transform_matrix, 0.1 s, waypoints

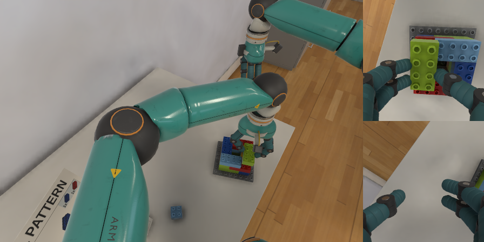R 597 -306 161, -6 3 -100, -95 30 7, 45, tips 0 -32 145, 12 31 147, -12 31 147. L 392 -192 102, -4 -2 -100, 62 79 -4, 25, tips 0 21 145, 12 -22 146, -12 -21 146. Base. Camera 178 89 640, 58 -21 -79, -39 -92 -5
right matrix: -0.305 -0.950 -0.064 0.597 -0.952 0.303 0.031 -0.306 -0.010 0.070 -0.997 0.161; gripper: 0.045; thumb: 0.000 -0.032 0.145; index: 0.012 0.031 0.147; middle: -0.012 0.031 0.147
left matrix: -0.785 0.618 -0.039 0.392 0.619 0.785 -0.025 -0.192 0.015 -0.044 -0.999 0.102; gripper: 0.025; thumb: 0.000 0.021 0.145; index: 0.012 -0.022 0.146; middle: -0.012 -0.021 0.146
base: 0.000 0.000 0.000

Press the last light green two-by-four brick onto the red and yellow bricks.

right matrix: -0.297 -0.953 -0.065 0.597 -0.955 0.296 0.031 -0.306 -0.010 0.072 -0.997 0.162; index: 0.012 0.030 0.146
left matrix: -0.782 0.622 -0.039 0.391 0.623 0.781 -0.030 -0.193 0.012 -0.047 -0.999 0.101; gripper: 0.011; thumb: 0.000 -0.003 0.134; index: 0.012 -0.003 0.139; middle: -0.012 -0.001 0.139
